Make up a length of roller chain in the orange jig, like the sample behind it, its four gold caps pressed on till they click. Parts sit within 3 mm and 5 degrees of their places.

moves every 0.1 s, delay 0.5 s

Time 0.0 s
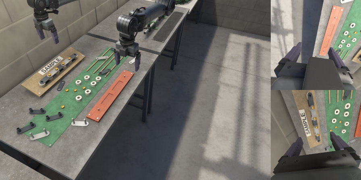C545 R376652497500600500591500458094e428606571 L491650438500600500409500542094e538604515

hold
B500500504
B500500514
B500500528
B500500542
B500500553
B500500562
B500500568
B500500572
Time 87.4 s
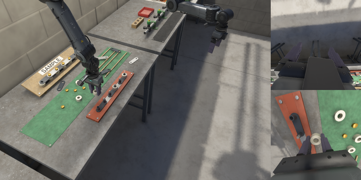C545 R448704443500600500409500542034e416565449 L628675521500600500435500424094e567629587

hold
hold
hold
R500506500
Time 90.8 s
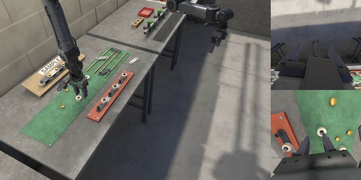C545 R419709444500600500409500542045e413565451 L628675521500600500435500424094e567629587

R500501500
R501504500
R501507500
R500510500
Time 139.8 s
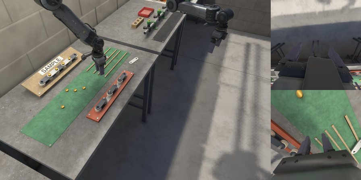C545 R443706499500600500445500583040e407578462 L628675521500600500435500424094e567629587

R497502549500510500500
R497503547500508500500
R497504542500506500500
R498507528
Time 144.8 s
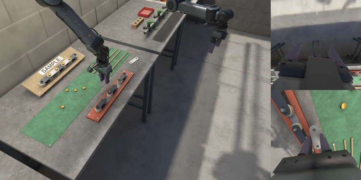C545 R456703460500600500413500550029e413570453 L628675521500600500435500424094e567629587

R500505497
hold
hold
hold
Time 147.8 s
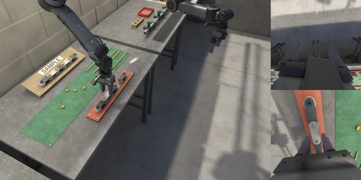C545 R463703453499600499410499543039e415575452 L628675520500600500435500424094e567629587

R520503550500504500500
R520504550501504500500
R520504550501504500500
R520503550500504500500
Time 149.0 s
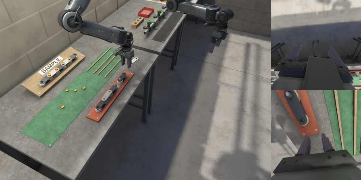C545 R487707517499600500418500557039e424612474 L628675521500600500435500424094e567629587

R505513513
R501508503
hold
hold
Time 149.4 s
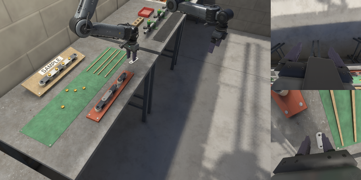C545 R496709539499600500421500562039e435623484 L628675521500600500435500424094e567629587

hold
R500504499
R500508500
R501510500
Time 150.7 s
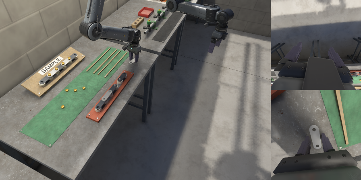C545 R498719545499600500422500562039e442626486 L628675521500600500435500424094e567629587

hold
hold
hold
hold
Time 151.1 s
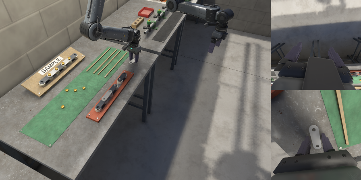C545 R498719545500600500422500562039e442626485 L628675521500600500435500424094e567629587

R500493498
R498486494
R492483481500498500500
R487482468500497500500
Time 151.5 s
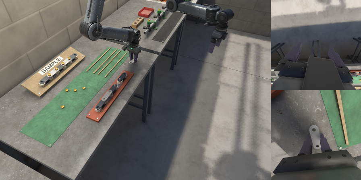C545 R498719545500600500422500562029e442626485 L628675521500600500435500424094e567629587

R484485459500496500500
R484489456500495500500e477477481
R484491456500495500500e481476479
R483492455500496500500e483475479
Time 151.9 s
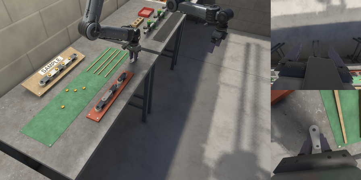C545 R496713539500600500421500561029e438623483 L628675521500600500435500424094e567629587

R482492455500496501500e485474479
R483492456500495500500
R484492456500495500500
R484492455500496500500
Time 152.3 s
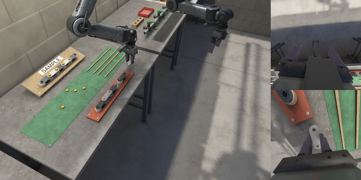C545 R489708519500600500417500555029e427613473 L628675521500600500435500424094e567629587

R483492455500496500500
R483492456500495500500
R484492457499496500500
R485494460499497500500
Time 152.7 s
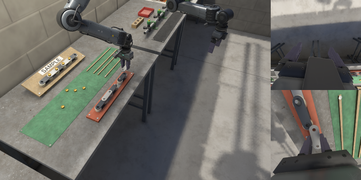C545 R483705502500600500413500550029e421600464 L628675521500600500435500424094e567629587

R489501471500498500500
R494507483
R498508494
R500505498
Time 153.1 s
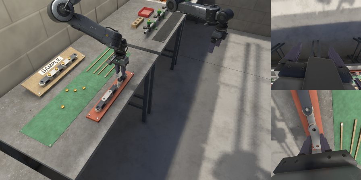C545 R476702482500600500410500544029e418587456 L628675521500600500435500424094e567629587

R500502500
hold
hold
R500501500
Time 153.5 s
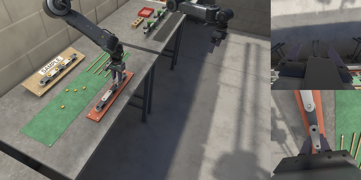C545 R473704473500600500410500543029e417583455 L628675521500600500435500424094e567629587

R500504500
R500507500
R500510500
R500509500
R500506500
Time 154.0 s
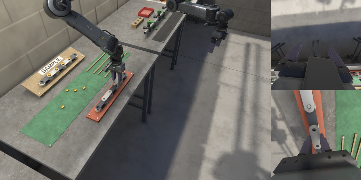C545 R473705473500600500410500543029e417584455 L628675521500600500435500424094e567629587

hold
hold
R500501500500500500510
hold
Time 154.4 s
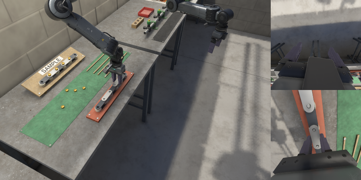C545 R473708473500600500410500543029e418587456 L628675521500600500435500424094e567629587

hold
hold
hold
hold
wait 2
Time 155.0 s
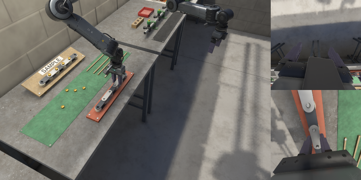C545 R473709473500600500410500543032e418587456 L628675521500600500435500424094e567629587

R499492500
R496484500500500500489
R482486498
R466492498
R455499498
R452505497
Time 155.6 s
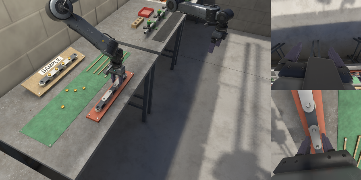C545 R473709473500600500410500543039e418586456 L628675521500600500435500424094e567629587

R451508497
R451507497
R451507498
R452508498500499500500
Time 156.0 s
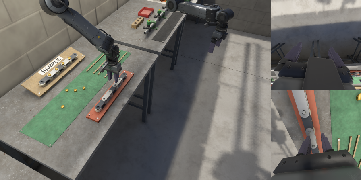C545 R462703472500600500410500543028e413575454 L628675521500600500435500424094e567629587

R454508497
R459508497
R473510498
R487511500
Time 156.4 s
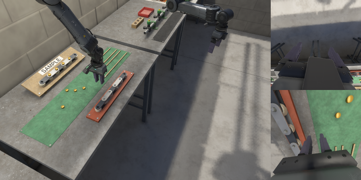C545 R440707470500600500410500543028e410567454 L628675521500600500435500424094e567629587

R496507500
hold
R500500500
hold
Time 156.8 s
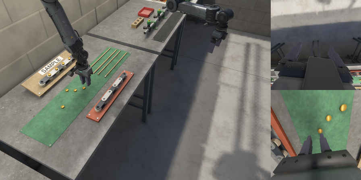C545 R421710468500600500409500542028e409567455 L628675520500600500435500424094e567629587

hold
hold
R500504500
R500507500
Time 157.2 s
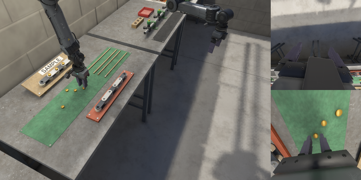C545 R420713468500600500409500542028e409569456 L628675521500600500435500424094e567629587

R501510500
R501511500
R500510500
R500507500
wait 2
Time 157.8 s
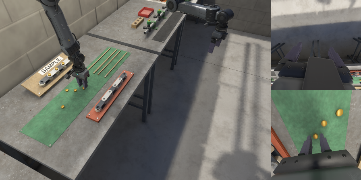C545 R420715468500600500409500542028e409571457 L628675521500600500435500424094e567629587

R500500500500500500471
hold
R500500500
hold
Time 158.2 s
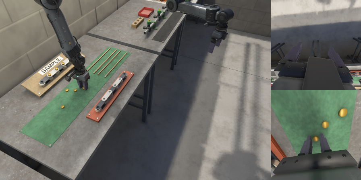C545 R420719468500600500409500542028e409574458 L628675521500600500435500424094e567629587

hold
hold
hold
hold
R502493500
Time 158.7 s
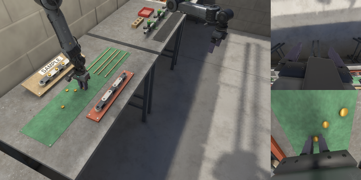C545 R420719468500600500409500542018e409574458 L628675521500600500435500424094e567629587

R507486501
R521482503
R536482507
R546486509
R548489509
R548490509
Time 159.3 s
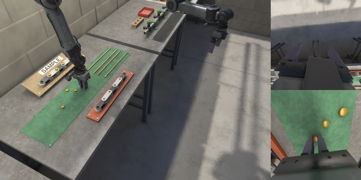C545 R422715469500600500409500542018e409572457 L628675520500600500435500424094e567629587

R548490508
R549490509
R548490509
R547490508
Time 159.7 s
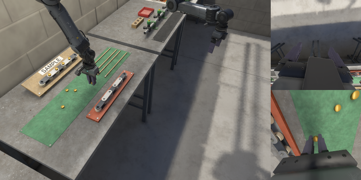C545 R442708473500600500409500542018e410570455 L628675521500600500435500424094e567629587

R544491508
R533497506
R520503504
R509505502
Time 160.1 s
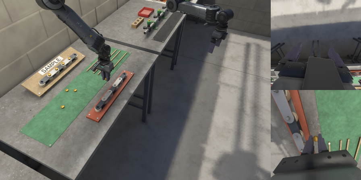C545 R461704477500600500409500542018e413577455 L628675521500600500435500424094e567629587

R503505500
R500503500
hold
hold
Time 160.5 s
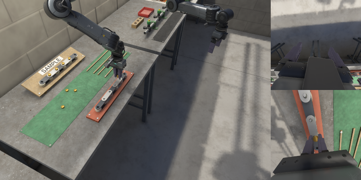C545 R476703480500600500409500542018e418587456 L628675521500600500435500424094e567629587

hold
R500502500
R500504500
R500506500
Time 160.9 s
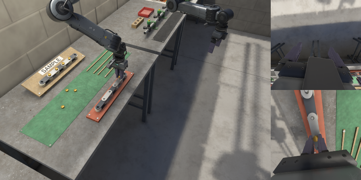C545 R476704480500600500409500542018e418588457 L628675521500600500435500424094e567629587

R499508500e504504500
hold
R500502500
hold
hold
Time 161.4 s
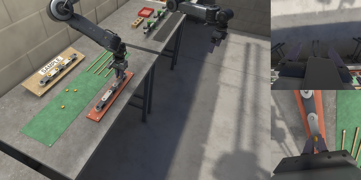C545 R476706480500600500409500542018e418589457 L628675521500600500435500424094e567629587

R500500500500500500510
hold
hold
hold
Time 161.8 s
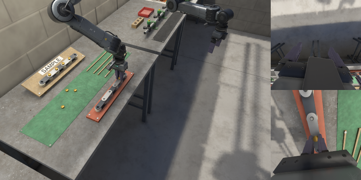C545 R476707480500600500409500542018e419590457 L628675521500600500435500424094e567629587

hold
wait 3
R498491500
R494484499
R478487494
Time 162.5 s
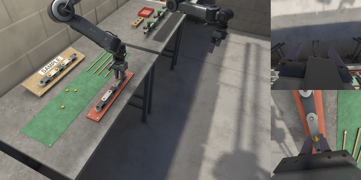C545 R476707480500600500409500542028e419590457 L628675521500600500435500424094e567629587

R462494491
R452500490
R450505489
R449507488
R448507488
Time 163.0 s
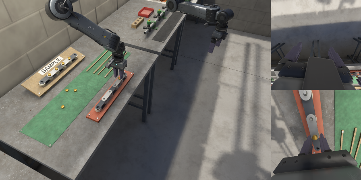C545 R472703479500600500409500542028e417583455 L628675521500600500435500424094e567629587

R448507488
R449507489
R449507489
R449507489
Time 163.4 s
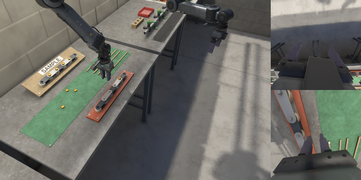C545 R450704474500600500409500542028e412570454 L628675521500600500435500424094e567629587

R450507488
R455507490
R470510494
R485512497
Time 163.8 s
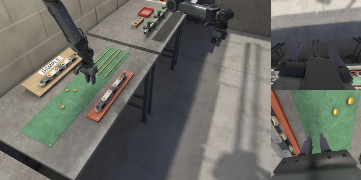C545 R424708467500600500409500542028e410564454 L628675521500600500435500424094e567629587

R495508499
hold
hold
hold
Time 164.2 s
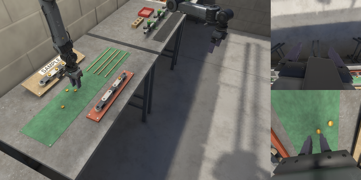C545 R408712463500600500409500542028e409566455 L628675521500600500435500424094e567629587

R500503500
R500507499
R501511500
R501512500
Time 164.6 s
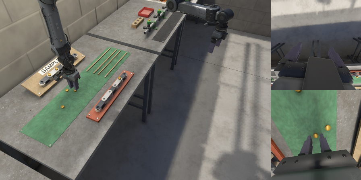C545 R407713463500600500409500542028e408567456 L628675521500600500435500424094e567629587

R500509500
R500506500
hold
R500501500
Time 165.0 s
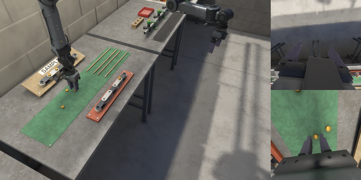C545 R407716463500600500409500542028e408570457 L628675521500600500435500424094e567629587

R500501500500500500472
hold
hold
hold
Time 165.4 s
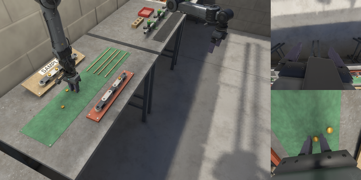C545 R407719463500600500409500542028e408573458 L628675521500600500435500424094e567629587

hold
hold
hold
hold
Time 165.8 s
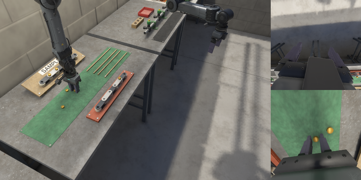C545 R407719463500600500409500542018e408573458 L628675521500600500435500424094e567629587

R503492500
R509484500
R525482500
R541483501
R549486502
R551489501
R552490502
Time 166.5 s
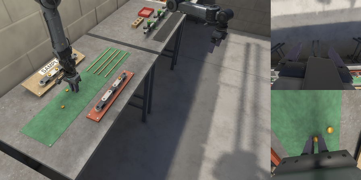C545 R409715463500600500409500542018e408570457 L628675521500600500435500424094e567629587

R552490501
R552491501
R552491501
R551490502
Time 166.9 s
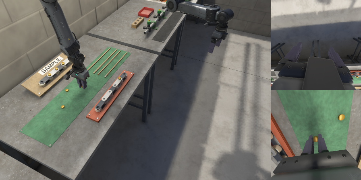C545 R429709464500600500409500542018e410566454 L628675521500600500435500424094e567629587

R548491501
R536497501
R523503501
R511505500
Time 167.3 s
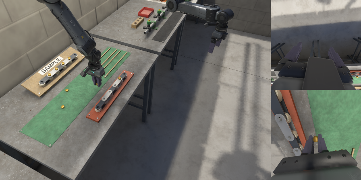C545 R452705465500600500409500542018e412570453 L628675521500600500435500424094e567629587

R503505500
hold
hold
hold
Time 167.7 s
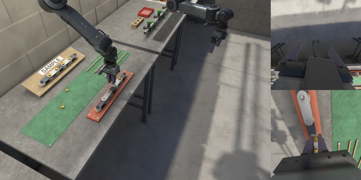C545 R468703466500600500409500542018e416579453 L628675521500600500435500424094e567629587

hold
R500502500
R500504500
R500507500
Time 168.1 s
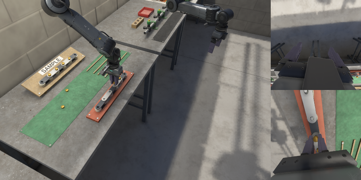C545 R469704466500600500409500542018e416580454 L628675521500600500435500424094e567629587

R499508500
R499505500
R500502500
hold
hold
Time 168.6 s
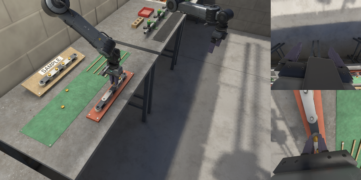C545 R469705466500600500409500542018e417582454 L628675521500600500435500424094e567629587

R500500500500500500510
hold
hold
hold
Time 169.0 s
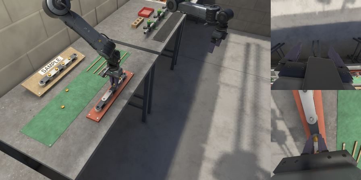C545 R469707466500600500409500542018e417583455 L628675521500600500435500424094e567629587

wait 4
R499493500
R495485500
R481485499
R467491499
R457498500
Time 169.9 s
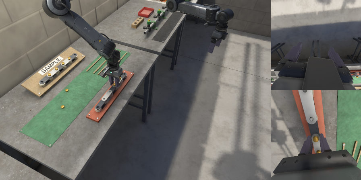C545 R469707466500600500409500542028e417583455 L628675521500600500435500424094e567629587

R452504500
R450506499
R451506499
R451506499
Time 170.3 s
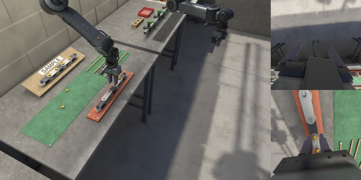C545 R464702465500600500409500542028e414573453 L628675520500600500435500424094e567629587

R451506499
R451506500
R451506500
R450506499
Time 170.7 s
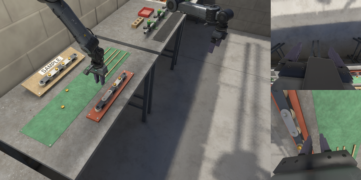C545 R442704465500600500409500542028e411564452 L628675521500600500435500424094e567629587

R451506499
R454507500
R460508500
R473510500
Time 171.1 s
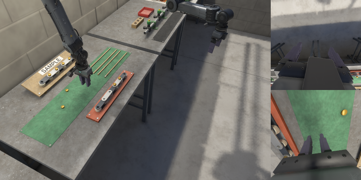C545 R418707464500600500409500542028e410562453 L628675521500600500435500424094e567629587

R487510500
R496507500
hold
hold
